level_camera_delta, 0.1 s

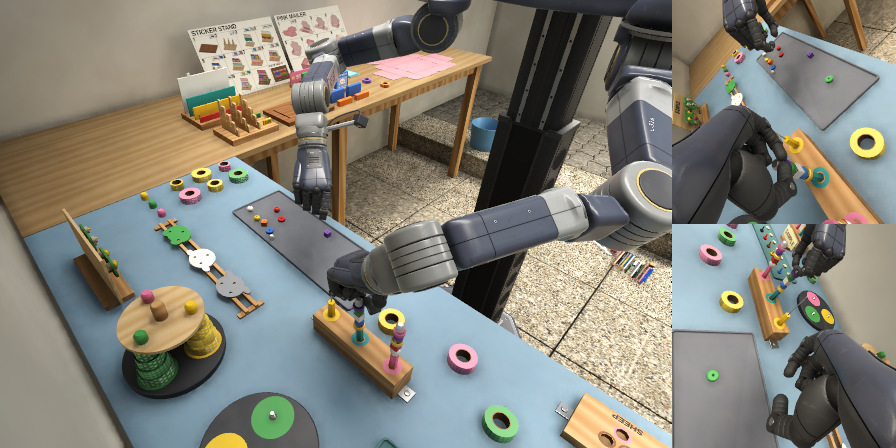R -28 501 677, 0 100 -3, 6 -3 -100, 11, tips 17 28 106, 18 65 108, 7 43 74, -10 40 66, -21 39 60. L 46 502 430, -1 100 2, 52 2 -86, 0, tips 18 -38 106, 19 -55 107, 7 -44 72, -10 -41 63, -22 -39 57. Base. Camera 1444, 0 62 79, 100 0 0

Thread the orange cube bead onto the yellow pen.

R500500500500500500499t500500500m500500500r500500500l500500500 L498500500500499500506t500508500i498487502m499501502r500500502l500500502 B500500500
